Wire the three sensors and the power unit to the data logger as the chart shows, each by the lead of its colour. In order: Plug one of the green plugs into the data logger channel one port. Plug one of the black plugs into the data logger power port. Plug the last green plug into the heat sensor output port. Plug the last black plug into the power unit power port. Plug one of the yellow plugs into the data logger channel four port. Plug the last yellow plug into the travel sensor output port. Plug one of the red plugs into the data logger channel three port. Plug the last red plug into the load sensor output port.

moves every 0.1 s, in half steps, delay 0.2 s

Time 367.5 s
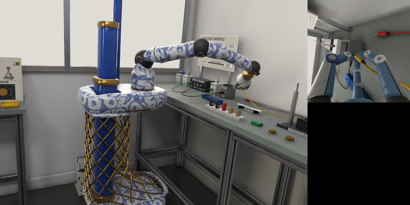C514 R642553653507558581497582442014t500481647i510502645m485502646e560493583

R446452578499512496500
R444454580499512496500
R444456582499512496500
R442462582499514496500
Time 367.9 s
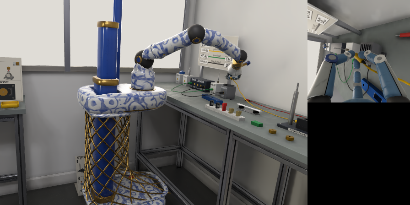C514 R631542669516558580495581442014t500481647i510502645m485502646e552478584

R441470585499514496500
R441480585499514496500
R440490589499514494500
R440500589499514494500
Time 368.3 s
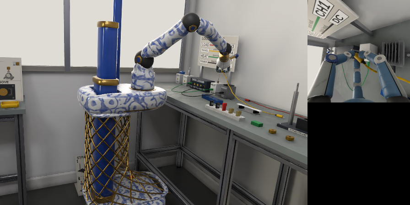C514 R620535686526558577491581442014t500481647i510502645m485502646e546466591

R438504589497514496500
R438508589497514496500
R438508589497514494500
R441510587497514494500
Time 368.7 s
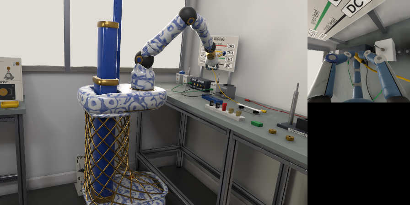C514 R607535705535558573488581442014t500481647i510502645m485502646e543459604

R442510582497516496500e472470597
R447514565497520494500e463472597
R454514545497524493500e460476587
R463520521495530493500e461484575
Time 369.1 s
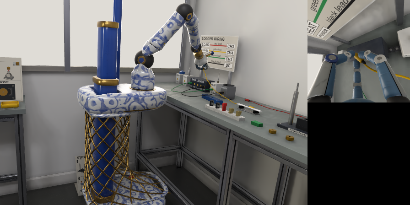C514 R595537723545558568484580443014t500481647i510502645m485502646e538453623

R472524501492534491500e467490563
R474526493490536492500e479498559
R475528488490538492500e490506557
R477532488490538492500e499516557
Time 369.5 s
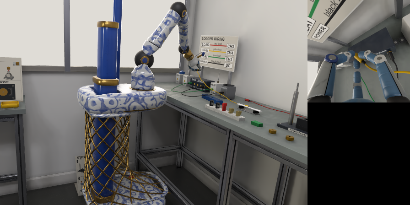C514 R589541727562557554476580444014t500481647i510502645m485502646e532451636

R478534490491538494500
R480534490491538494500
R478536490489536494500
R480538490489536494500
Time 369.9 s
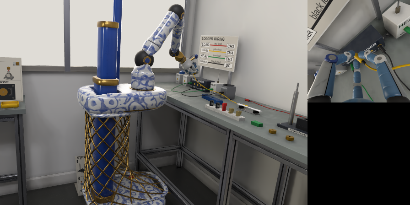C514 R583548723578555529464578448014t500481647i510502645m485502646e533456648

R482540491489536496500
R491544494491530498500
R501548496493522497500
R508546499496512499500
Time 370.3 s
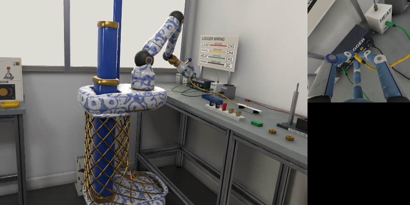C514 R580555721584554508455576452014t500481647i510502645m485502646e535464661

R511542502498506500500
R509528502
R505514503
R500504502
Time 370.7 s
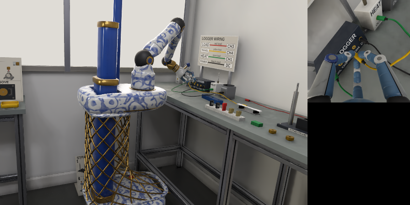C514 R581565721584554500452575454014t500481647i510502645m485502646e538471667

R500502500
hold
hold
hold
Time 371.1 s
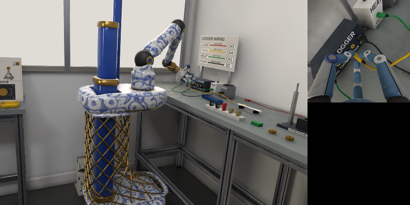C514 R582566721584554500452575454014t500481647i510502645m485502646e538472668

hold
R512504500500502500500
R522506498
R528508497498502500500
R526508495498502500500
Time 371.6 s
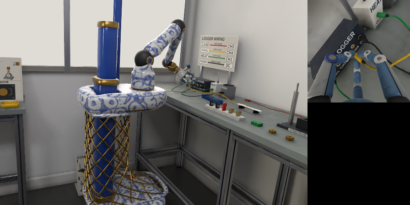C514 R583567721584554499452575455014t500481647i510502645m485502646e539473668

R518508501500502500500
R511506504
R507506505
R507504505
